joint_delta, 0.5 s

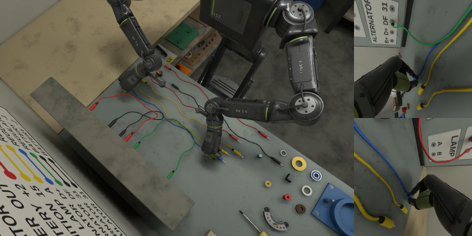R joints 85 37 -116 107 30 -91 70, 507 -264 22, 2 -64 -77, 100 1 1, 0, tips 15 37 125, 16 59 126, 6 44 66, -10 40 58, -21 41 53. L joints 83 41 -113 107 28 -90 68, 506 283 22, 1 64 -77, -100 0 -1, 0, tips 14 -36 125, 16 -58 126, 7 -44 65, -10 -41 58, -21 -40 52. Torso joints 457. Base. Camera 732 302 922, -26 -27 -93, -64 77 -5

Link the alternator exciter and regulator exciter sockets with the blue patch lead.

R524507513527523479488500t500508498i501492498m500501498r500502499l500501500 L522509515526522479484500t501492498i501508498m500500499r500498499l500499500 T501 B500500500
